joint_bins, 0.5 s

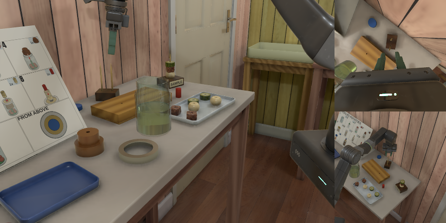R joints 26 56 33 5 83 -32, 687 -361 169, 17 2 -99, 9 -100 0, 28. Torso joints 435. Camera 551 628 340, -4 -93 -37, -100 5 -2

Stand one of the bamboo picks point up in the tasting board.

130 128 142 134 112 111 64 128
